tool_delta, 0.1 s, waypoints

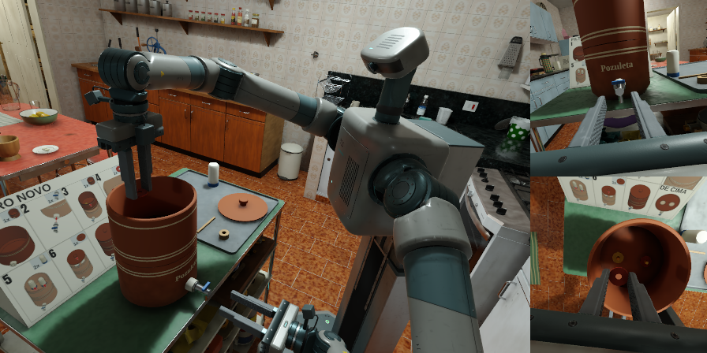R -250 360 573, 0 100 1, 43 -1 90, 32. L -24 643 511, -91 -1 42, 42 0 91, 44. Base. Camera 1543, 5 46 89, 99 -10 0

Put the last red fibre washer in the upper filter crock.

R500499533500500500494 L500500500500500500500 B500500500
